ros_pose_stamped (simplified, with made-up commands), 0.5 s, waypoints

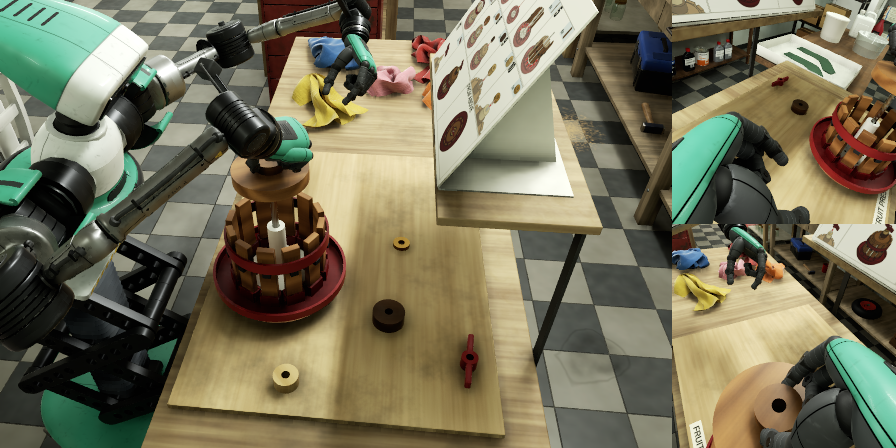R 466 -100 298, -36 36 -86, 71 71 0, 24, tips 15 20 124, 14 74 125, 6 45 63, -10 43 56, -22 42 51. L 540 233 240, -49 -59 -64, -77 64 1, 28, tips 15 -17 125, 16 -76 125, 6 -43 74, -10 -40 66, -22 -39 60. Base. Camera 658 -841 826, -9 75 -66, 99 11 -1
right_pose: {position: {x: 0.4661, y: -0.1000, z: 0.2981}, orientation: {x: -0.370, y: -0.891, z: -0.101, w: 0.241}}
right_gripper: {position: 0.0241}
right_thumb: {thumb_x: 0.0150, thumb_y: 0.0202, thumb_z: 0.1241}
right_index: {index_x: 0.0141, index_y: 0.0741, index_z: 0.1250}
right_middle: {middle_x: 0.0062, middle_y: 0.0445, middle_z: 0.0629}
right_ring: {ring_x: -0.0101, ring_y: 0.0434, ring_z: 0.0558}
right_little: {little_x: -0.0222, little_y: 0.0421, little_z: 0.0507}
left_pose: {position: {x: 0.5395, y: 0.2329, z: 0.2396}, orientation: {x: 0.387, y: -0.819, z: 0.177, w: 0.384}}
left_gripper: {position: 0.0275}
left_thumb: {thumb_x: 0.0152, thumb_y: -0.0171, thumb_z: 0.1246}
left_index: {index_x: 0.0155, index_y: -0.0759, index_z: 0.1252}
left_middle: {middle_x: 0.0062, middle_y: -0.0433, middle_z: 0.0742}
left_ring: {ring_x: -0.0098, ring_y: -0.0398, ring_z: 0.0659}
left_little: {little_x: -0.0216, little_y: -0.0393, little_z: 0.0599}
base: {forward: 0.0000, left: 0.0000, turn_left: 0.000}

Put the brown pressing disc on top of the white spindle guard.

right_pose: {position: {x: 0.4654, y: -0.1005, z: 0.2474}, orientation: {x: -0.370, y: -0.891, z: -0.101, w: 0.241}}
right_gripper: {position: 0.0090}
right_thumb: {thumb_x: 0.0162, thumb_y: 0.0398, thumb_z: 0.1196}
right_index: {index_x: 0.0170, index_y: 0.0543, index_z: 0.1203}
right_middle: {middle_x: 0.0062, middle_y: 0.0446, middle_z: 0.0629}
right_ring: {ring_x: -0.0103, ring_y: 0.0436, ring_z: 0.0557}
right_little: {little_x: -0.0217, little_y: 0.0417, little_z: 0.0510}
left_pose: {position: {x: 0.5391, y: 0.2327, z: 0.2395}, orientation: {x: 0.387, y: -0.820, z: 0.177, w: 0.384}}
left_gripper: {position: 0.0274}
left_thumb: {thumb_x: 0.0156, thumb_y: -0.0179, thumb_z: 0.1246}
left_index: {index_x: 0.0155, index_y: -0.0760, index_z: 0.1252}
left_middle: {middle_x: 0.0062, middle_y: -0.0433, middle_z: 0.0744}
left_little: {little_x: -0.0214, little_y: -0.0393, little_z: 0.0600}
